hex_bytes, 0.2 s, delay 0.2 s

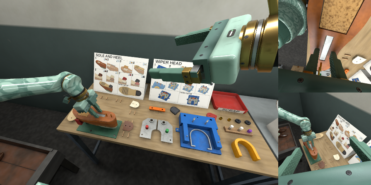R 67 110 233, -68 39 62, 56 -26 78, 110. L -217 482 347, 35 94 -6, 20 -1 98, 25. Base. Head 11 44. Camera 1427, 0 69 72, 100 0 0

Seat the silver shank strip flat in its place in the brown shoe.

8008008008008008000007ED80E79C7F08007C9C61800800800800800
